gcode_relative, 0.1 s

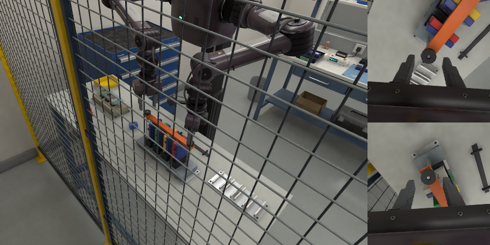R 431 70 1054, 1 1 -100, -92 40 0, 48. L 433 324 1054, 1 -1 -100, -86 -51 0, 48. Base. Camera 975 728 1651, -60 -50 -62, -69 72 9

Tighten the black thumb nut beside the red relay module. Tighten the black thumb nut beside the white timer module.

T1 G91 G1 X-0.4 Y-1.5 Z12.8 A2.3 B-0.9 C2.5 S47.9
T2 G91 G1 X0.1 Y1.6 Z12.8 A-1.7 B-1.7 C2.3 S47.8
